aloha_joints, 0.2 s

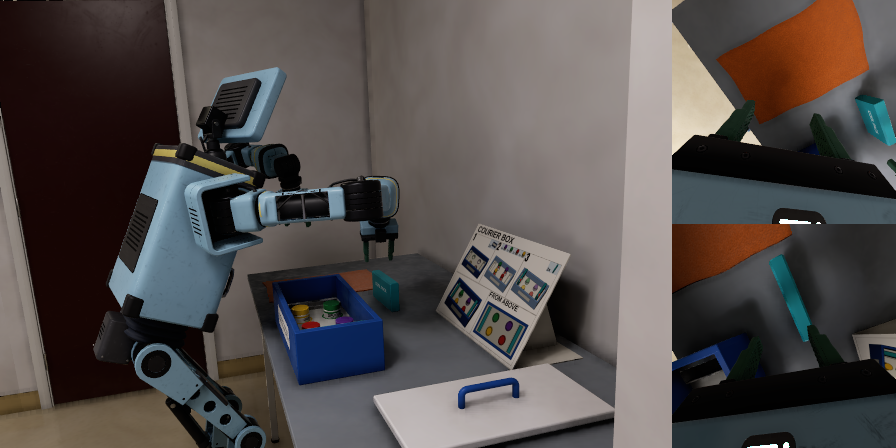R joints 122 49 -101 103 97 -66 -12, 533 -203 177, 13 28 -95, 90 -44 -1, 64. L joints 139 33 -101 121 98 -86 118, 421 127 258, 15 9 -98, 52 -85 0, 78. Torso joints 417. Base. Camera -360 -1501 591, 49 85 -19, 86 -51 -6
[2.418, 0.576, -1.769, 2.118, 1.709, -1.506, 2.056, 0.71, 2.131, 0.863, -1.764, 1.798, 1.688, -1.148, -0.204, 0.58, 0.417, 0.000, 0.000, 0.000]

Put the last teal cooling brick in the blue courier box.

[2.466, 0.733, -1.773, 2.209, 1.682, -1.557, 1.971, 0.71, 2.056, 0.746, -1.756, 1.635, 1.706, -1.130, -0.382, 0.58, 0.417, 0.000, 0.000, 0.000]
